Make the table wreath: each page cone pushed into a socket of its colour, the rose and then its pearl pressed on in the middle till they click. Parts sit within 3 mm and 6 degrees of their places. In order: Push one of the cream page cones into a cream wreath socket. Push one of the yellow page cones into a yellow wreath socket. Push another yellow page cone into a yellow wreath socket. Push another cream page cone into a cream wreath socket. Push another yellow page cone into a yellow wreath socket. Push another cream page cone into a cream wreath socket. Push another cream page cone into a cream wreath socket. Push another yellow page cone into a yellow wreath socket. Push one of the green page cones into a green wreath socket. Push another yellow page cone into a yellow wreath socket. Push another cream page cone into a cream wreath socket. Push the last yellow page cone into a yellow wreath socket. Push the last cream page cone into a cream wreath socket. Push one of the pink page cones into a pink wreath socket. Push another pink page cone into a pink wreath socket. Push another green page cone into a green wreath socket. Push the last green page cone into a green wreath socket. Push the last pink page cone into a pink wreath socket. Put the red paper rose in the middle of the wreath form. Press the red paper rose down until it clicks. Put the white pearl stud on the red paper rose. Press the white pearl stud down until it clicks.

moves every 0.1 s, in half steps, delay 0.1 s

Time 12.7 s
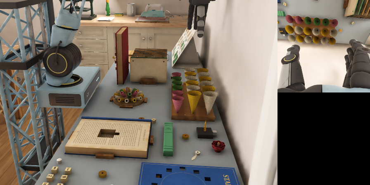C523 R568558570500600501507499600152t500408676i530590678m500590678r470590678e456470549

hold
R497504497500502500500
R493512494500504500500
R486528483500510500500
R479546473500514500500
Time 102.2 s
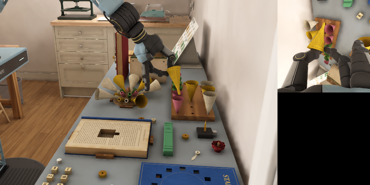C523 R525590520556581517418557497000t500487675i530603674m500508678r470609670e395464536

R394506541446448519500
R400506541450452521500
R403510538454452520500
R407514539457454518500
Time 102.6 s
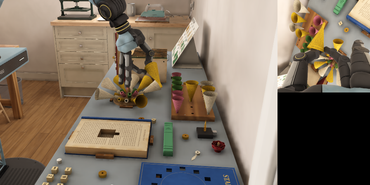C523 R501591528541591500423535446000t500487675i530603674m500508678r470609670e386456552

R407516537459454517500
R412516534464458516500
R418518536466460517500
R423520533468462516500e467488547
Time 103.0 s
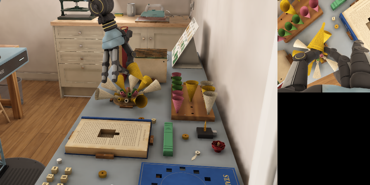C523 R485594534535593489439514422000t500487675i530603674m500508678r470609670e378452564

R428520533469462514500e468490543
R431520529471462512500
R434522532473462513500
R436524533473464515500e477498548
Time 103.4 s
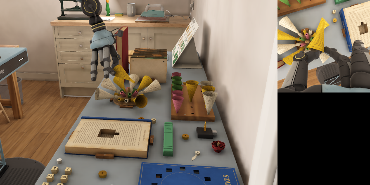C523 R469599541531592477465489407000t500487675i530603674m500508678r470609670e371450572

R436526531471464514500e481500542
R440532532471464514500e488502540
R444536533473462515500e494506540
R444538533472460517500e498510548
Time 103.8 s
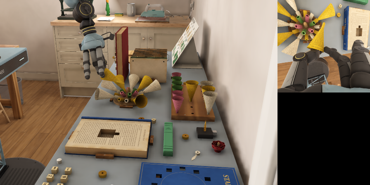C523 R458604546529590468488470405000t500487675i530603674m500508678r470609670e368451581

R447546536469456520500e508520569
R452560542464452523500e521538596
R465560540466458521500
R479546527476470516500
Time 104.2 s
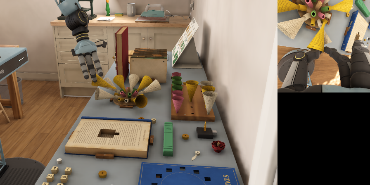C523 R448614554529586457522450416000t500487675i530602674m500508678r470609670e371457597

R490524512489484509500
hold
hold
R500500500500500500500
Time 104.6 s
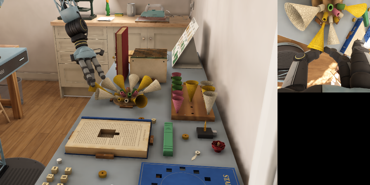C523 R447619556529584453533446423000t500487675i530602674m500508678r470609670e373460602

hold
hold
hold
R504498501501498498500
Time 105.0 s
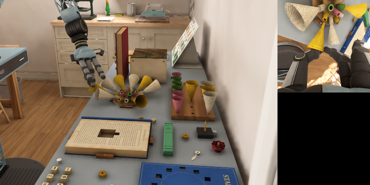C523 R447619557529584453534445423000t500487675i530602674m500508678r470609670e373460602

R507498504501496496500
R509500505
R510502501
R511504497
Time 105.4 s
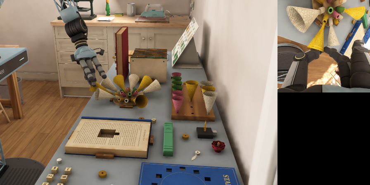C523 R448619557531583454534445424000t500487675i530602674m500508678r470609670e373460604

R511504497
R511504499
R513504500
R511504499
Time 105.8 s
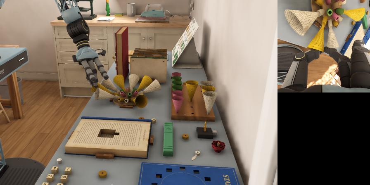C523 R450619557531583454534445424000t500487675i530602674m500508678r470609670e375462604

R511504499
R511504497
R511504497
R511504497
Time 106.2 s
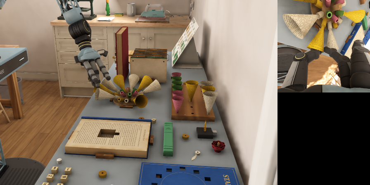C523 R453620556531583454534445424000t500487675i530602674m500508678r470609670e377463605

R509504498
R506502500
hold
R500500500
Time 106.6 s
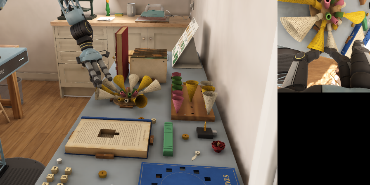C523 R454621556531583454534445424000t500488675i530602674m500508677r470609670e378463605

hold
hold
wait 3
R502500501t500505498i500504498m500493497r500499500
Rt500501500i500501499m500498500r500499500
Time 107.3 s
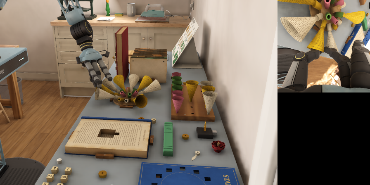C523 R454621556531583454534445424000t500488675i530603674m500508677r470609670e378463605

Rt500499500i500501500m500501500r500501500
Ri500499501r500501500
Rt500499500i500496503r500501500
Rt500498500m500501500
